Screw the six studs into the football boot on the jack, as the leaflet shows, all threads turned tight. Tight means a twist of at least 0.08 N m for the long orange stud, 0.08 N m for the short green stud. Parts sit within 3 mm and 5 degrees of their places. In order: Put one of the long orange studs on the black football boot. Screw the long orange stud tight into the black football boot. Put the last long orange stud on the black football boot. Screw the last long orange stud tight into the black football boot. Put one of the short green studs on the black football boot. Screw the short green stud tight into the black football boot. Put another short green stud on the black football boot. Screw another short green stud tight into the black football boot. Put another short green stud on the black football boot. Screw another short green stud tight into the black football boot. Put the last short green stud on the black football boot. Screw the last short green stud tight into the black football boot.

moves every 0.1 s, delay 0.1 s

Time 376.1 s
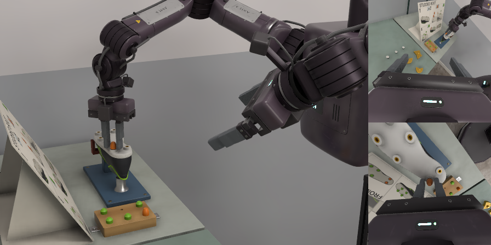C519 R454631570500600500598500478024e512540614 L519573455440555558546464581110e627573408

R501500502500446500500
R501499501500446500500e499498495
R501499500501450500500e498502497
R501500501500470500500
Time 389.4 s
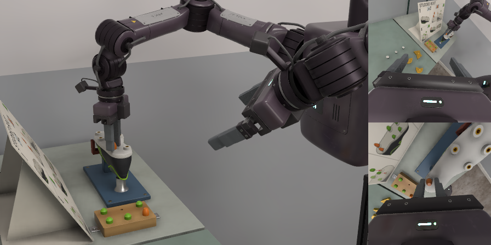C519 R454631570500600500529500596024e509550618 L519573455440555558546464581110e627573408

R501499501500455500500
R501500501500455500500e501492495
R501499500500455500500
R502499500500455500500
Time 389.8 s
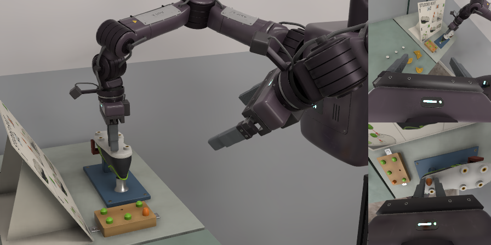C519 R454631570500600500472500596024e510547617 L519573455440555558546464581110e627573408

R501499501500455500500
R501500501500455500500e501492494
R501499501500455500500
R501499501501455500500
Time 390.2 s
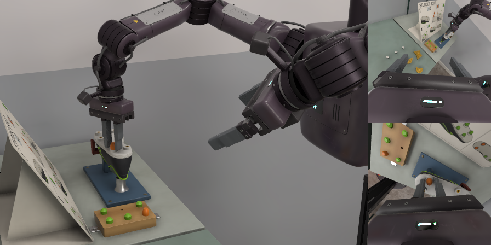C519 R454631570500600500417500555024e511544616 L519573455440555558546464581110e627573408

R501499500500455501500
R501500501500465500500e501493495
R501500501500484500500
hold
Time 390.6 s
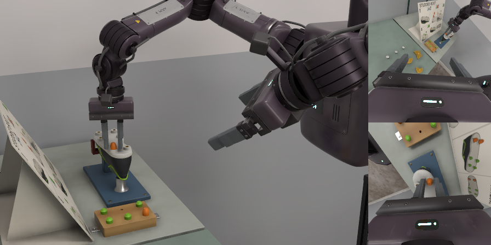C519 R454631570500600500400500491024e512541615 L519573455440555558546464581110e627573408

hold
hold
R501499501500500500476
hold
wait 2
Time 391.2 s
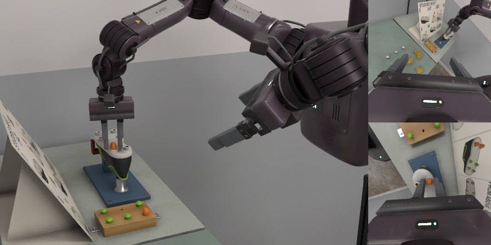C519 R454631570500600500402500483024e512540614 L519573455440555558546464581110e627573408

hold
hold
R501500501500512500500
R501500501500534500500
